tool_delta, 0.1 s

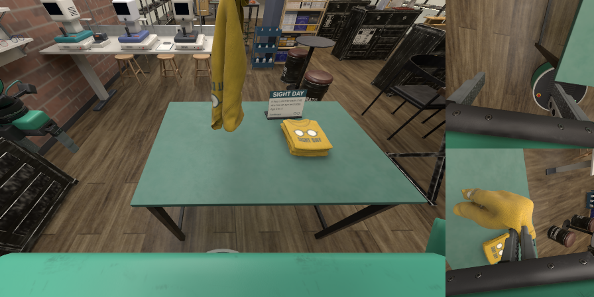R 33 11 477, 0 84 54, -1 -54 84, 5. L -509 350 305, 0 100 0, 100 0 0, 110. Base. Head 0 49. Camera 577, 0 75 66, 100 0 0

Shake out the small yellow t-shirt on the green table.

R502512490496499501495 L500500500500500500500 B500500500 E501500
